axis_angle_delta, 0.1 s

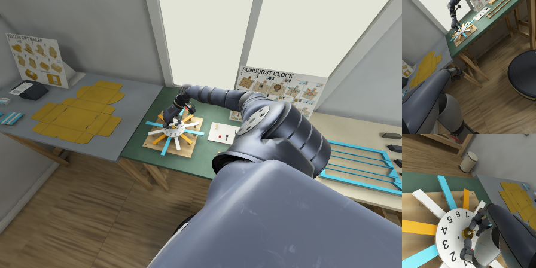R 512 -376 46, 0 -1 -100, 47 88 -1, 10, tips 17 29 106, 18 64 108, 7 44 66, -9 40 59, -21 39 54. L 283 399 232, 0 0 -100, -35 94 0, 96, tips 15 29 113, 21 -122 113, 4 -123 115, -12 -123 111, -29 -118 91. Base. Head -54 55. Camera 92 -58 699, 34 -46 -82, -81 -59 0

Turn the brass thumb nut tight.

right position: -0.1 -0.1 -0.1; rotation: -0.02 -0.01 -1.00 22.5; gripper: 0.0; thumb: 0.2 0.4 -0.2; index: 0.1 -0.5 -0.2; middle: 0.0 0.0 -0.3; ring: 0.0 0.1 -0.2; little: 0.0 0.1 -0.1
left position: 0.0 0.0 0.0; rotation: 1.00 0.00 -0.05 0.1; thumb: 0.0 0.0 0.0; index: 0.0 -0.1 -0.1; middle: 0.0 0.0 0.0; ring: 0.0 0.0 0.0; little: 0.0 -0.2 -0.1
base: 0.0 0.0 0.0
head: 0.1 0.0
